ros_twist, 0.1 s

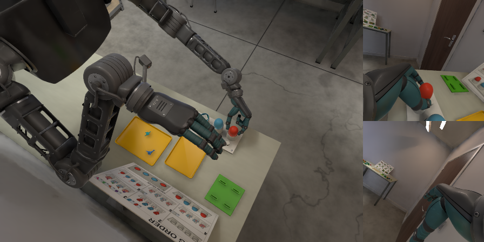R 587 -119 521, 50 1 -87, 87 0 50, 96, tips 15 -12 123, 21 106 124, 4 106 125, -13 107 122. L 601 149 77, 1 -76 -65, -100 -1 0, 21, tips 15 -22 124, 15 -73 125, 6 -43 69, -10 -41 61. Base. Camera 691 -287 995, -29 35 -89, 84 53 -7

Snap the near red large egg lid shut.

right_twist: {linear: {x: 0.000, y: 0.000, z: 0.000}, angular: {x: 0.00, y: 0.00, z: 0.00}}
right_gripper: {position: 0.096}
right_thumb: {thumb_x: 0.000, thumb_y: 0.000, thumb_z: 0.000}
right_index: {index_x: 0.000, index_y: 0.000, index_z: 0.000}
right_middle: {middle_x: 0.000, middle_y: 0.000, middle_z: 0.000}
right_ring: {ring_x: 0.000, ring_y: 0.000, ring_z: 0.000}
left_twist: {linear: {x: -0.001, y: 0.007, z: -0.013}, angular: {x: 0.00, y: 0.00, z: 0.00}}
left_gripper: {position: 0.006}
left_thumb: {thumb_x: 0.000, thumb_y: 0.000, thumb_z: 0.000}
left_index: {index_x: 0.000, index_y: 0.000, index_z: 0.000}
left_middle: {middle_x: 0.000, middle_y: 0.000, middle_z: 0.000}
left_ring: {ring_x: 0.000, ring_y: 0.000, ring_z: 0.000}
cmd_vel: {linear: {x: 0.000, y: 0.000}, angular: {z: 0.00}}
